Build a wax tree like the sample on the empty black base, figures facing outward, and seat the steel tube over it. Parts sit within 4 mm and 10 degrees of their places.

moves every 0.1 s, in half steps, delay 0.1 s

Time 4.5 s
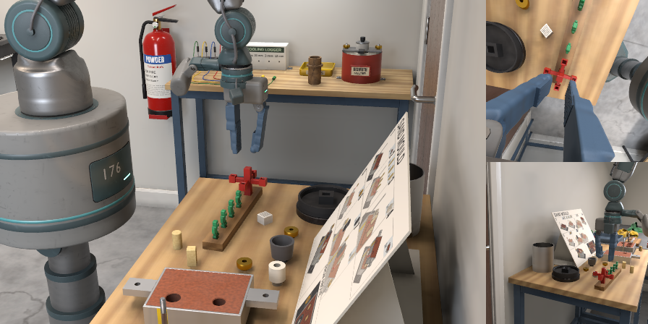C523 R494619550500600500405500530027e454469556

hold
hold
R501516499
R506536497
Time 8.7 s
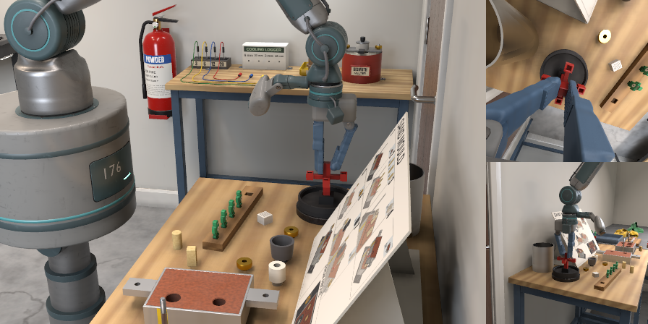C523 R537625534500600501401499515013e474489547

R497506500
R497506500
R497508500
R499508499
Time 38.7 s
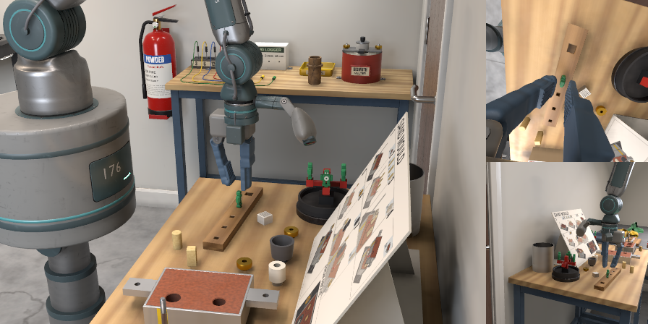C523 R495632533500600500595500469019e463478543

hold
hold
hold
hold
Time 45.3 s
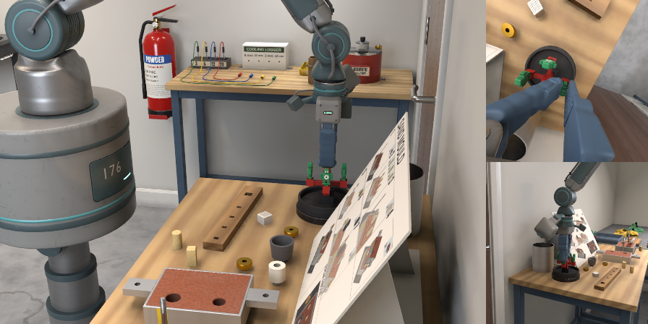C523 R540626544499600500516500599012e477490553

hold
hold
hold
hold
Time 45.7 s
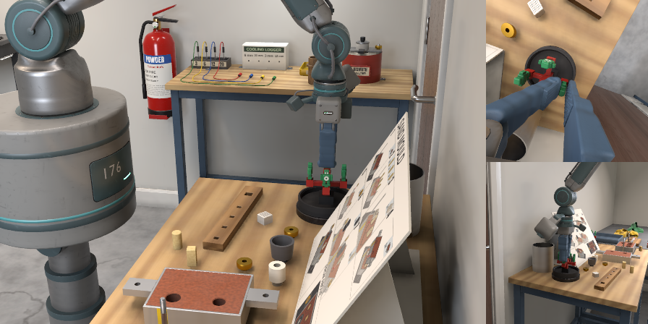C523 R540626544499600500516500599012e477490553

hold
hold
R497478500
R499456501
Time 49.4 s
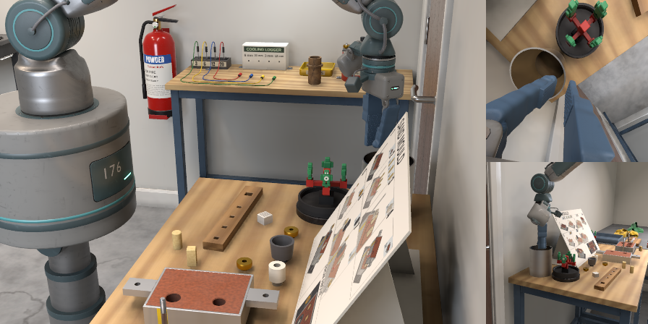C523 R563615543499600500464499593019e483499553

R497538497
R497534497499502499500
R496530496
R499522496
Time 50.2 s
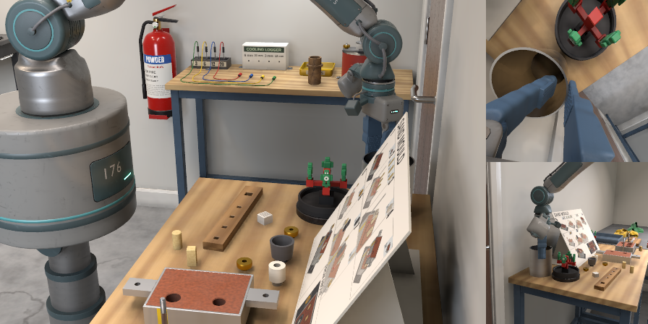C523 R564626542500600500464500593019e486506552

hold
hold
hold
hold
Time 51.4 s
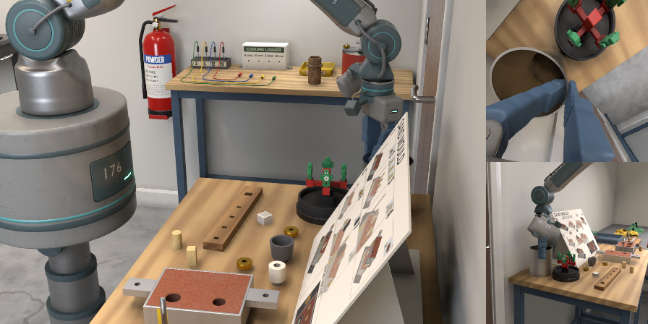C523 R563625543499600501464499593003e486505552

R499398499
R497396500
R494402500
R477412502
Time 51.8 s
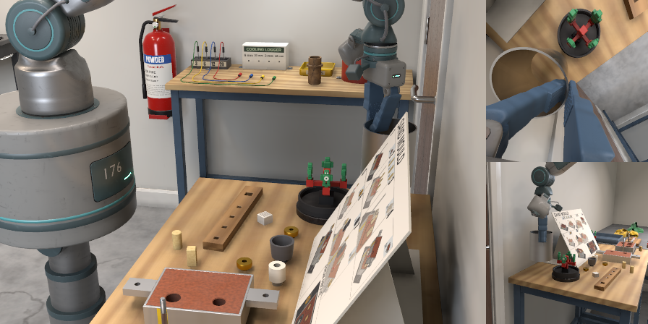C523 R563606542500600501464499593003e480495553

R457424504
R433452507
R418482507496500498500
R410504508
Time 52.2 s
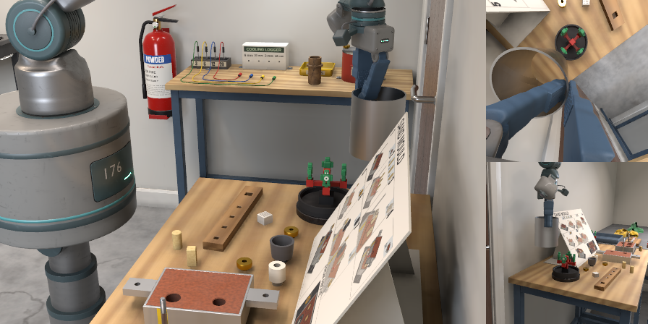C523 R555591544500600501464499593003e470483554

R413510509
R427510506
R447506505
R472500501
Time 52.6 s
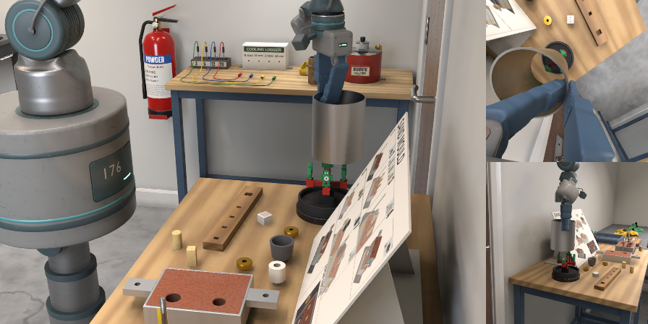C523 R537594546501600500464500593003e460473555

hold
R497492500
R497492500497500497500
hold
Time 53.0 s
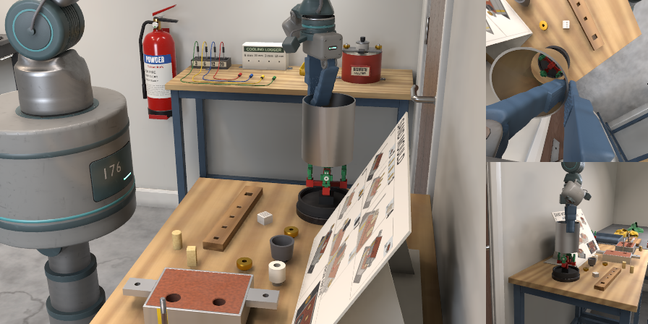C523 R534595546500600501464500593003e459472556

hold
hold
R499494499496500498500
R499506499
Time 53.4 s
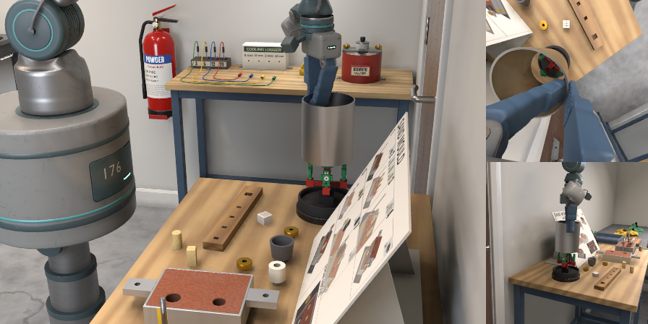C523 R534595546501600500464500593003e458472556

R499524499497498500500
R499542496
R499552496
R496556498
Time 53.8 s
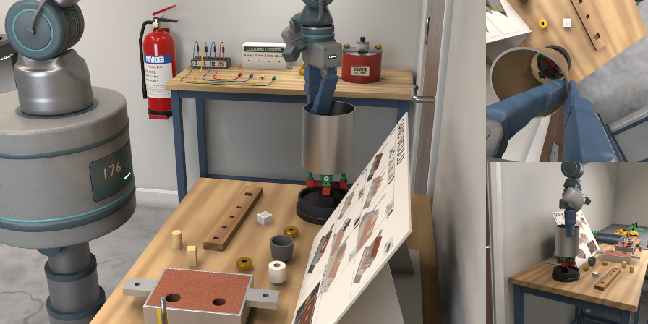C523 R534602546501600499463501593003e462475555

R497554500499500499500
R497542500
R497526497
R496514498
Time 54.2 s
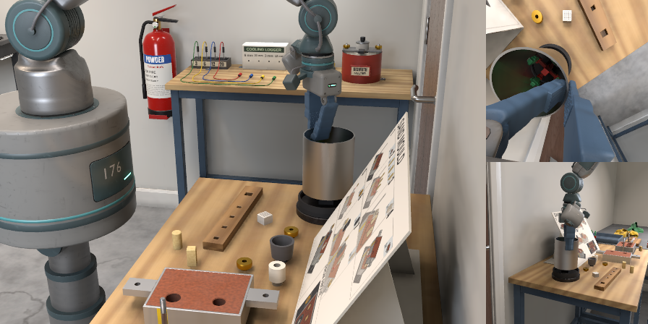C523 R534614546500600500463500593003e468481554

R496510498
R497510500
R499510499
R500506497
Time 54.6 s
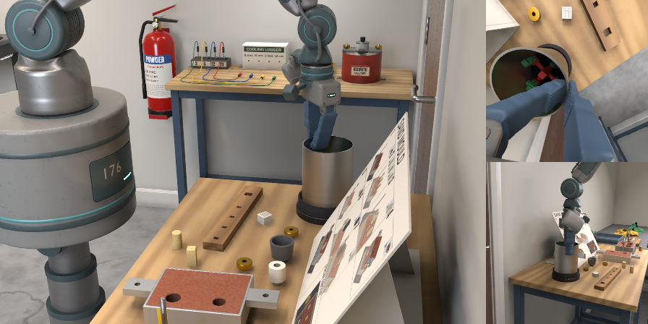C523 R534619546500600500463500593003e470483554

hold
hold
R497494500
hold
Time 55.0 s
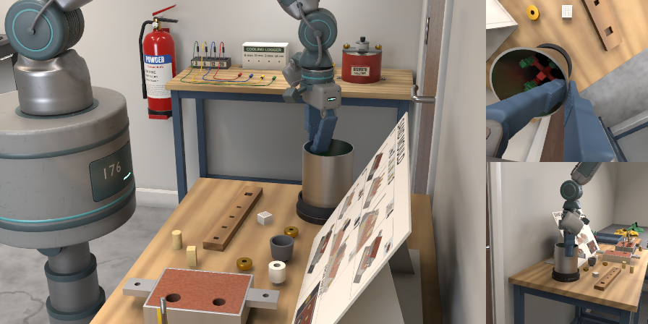C523 R534620546500600500464500593003e471484554

hold
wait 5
R497496500500500500510
R497496500500500500508
hold
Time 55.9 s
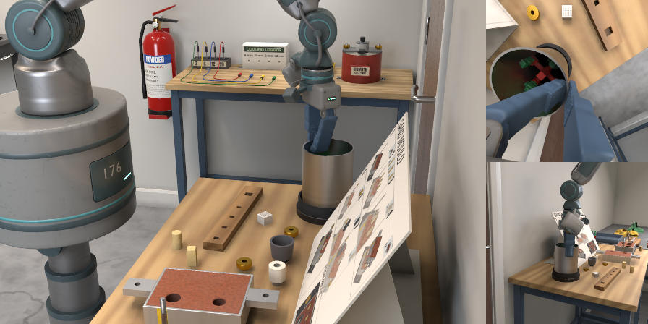C523 R534620546500600500463500593003e471484554

R497498500
hold
hold
hold
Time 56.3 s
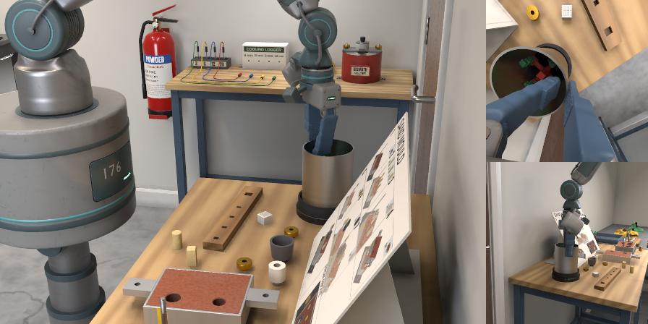C523 R534620546500600500464500593014e471484554

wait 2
R497486500
R497472500
R496452501
R496434501500500500540
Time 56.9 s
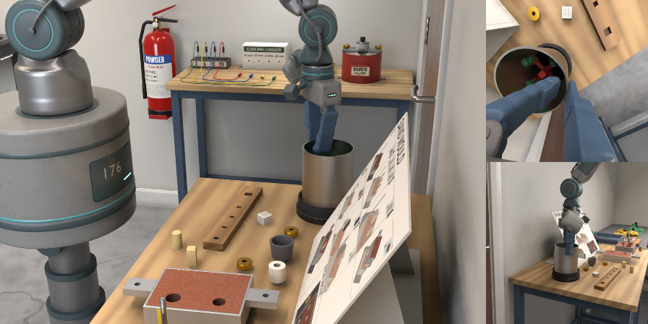C523 R534617546500600500463500593014e470482554

R497420500500500500540
R496418498500500500540
R497432497500500500540
R499452499500500500534
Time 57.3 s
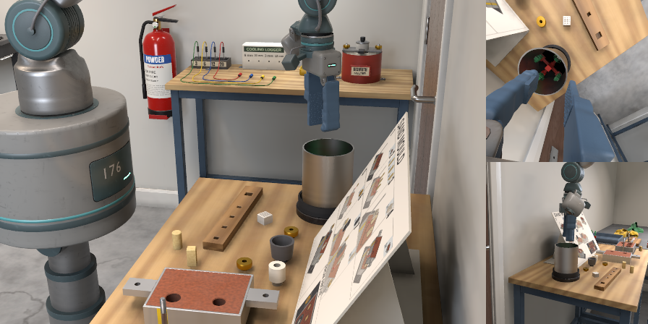C523 R534602546501600500463501593056e462474556

R500474500
hold
hold
hold
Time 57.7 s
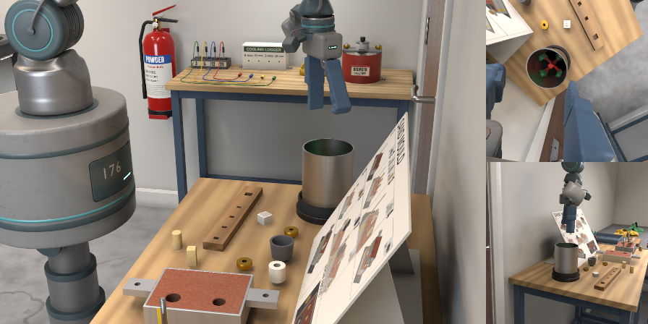C523 R534595546501600500463501593090e459472556

hold
hold
hold
hold
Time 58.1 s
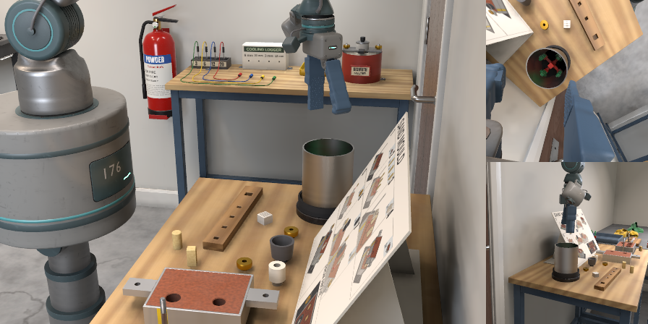C523 R534596546501600500463501593090e459472556

hold
hold
hold
hold
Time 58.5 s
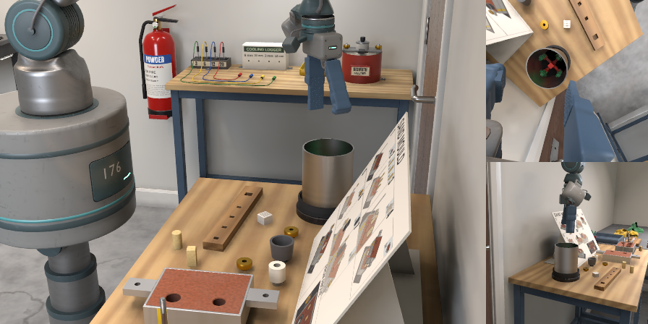C523 R534596546501600500463501593090e459472556

done
